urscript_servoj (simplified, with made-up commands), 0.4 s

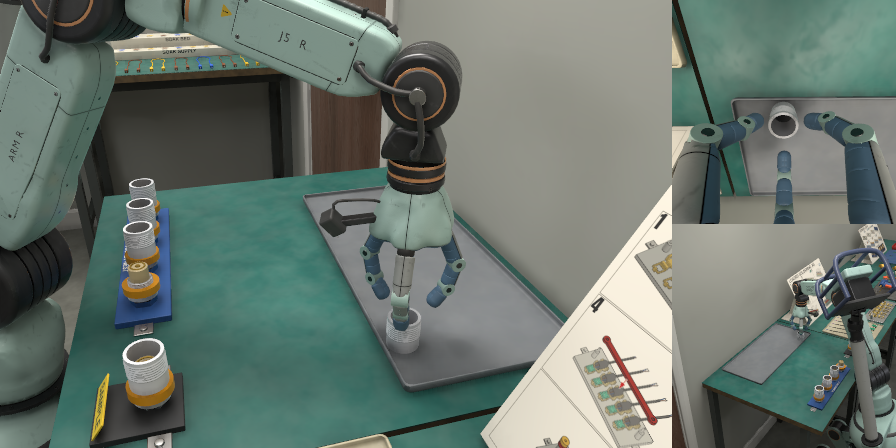R joints 27 9 88 7 71 -89, 456 -200 66, 0 1 -100, 50 87 0, 53, tips 0 -35 147, 30 17 146, -30 18 147. Torso joints 23. Base. Camera 237 -691 444, 23 86 -46, 97 -26 0
servoj([0.4712, 0.1546, 1.5354, 0.1210, 1.2386, -1.5477])
rq_move(160)
set_thumb([0.000, -0.035, 0.147])
set_index([0.030, 0.017, 0.146])
set_middle([-0.030, 0.018, 0.147])
set_torso([0.023])
set_base([0.000, 0.000, 0.0000])

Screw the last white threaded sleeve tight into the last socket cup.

servoj([0.4729, 0.1557, 1.5502, 0.1218, 1.2211, -1.5505])
rq_move(159)
set_thumb([0.000, -0.034, 0.147])
set_base([0.000, 0.000, -0.0001])
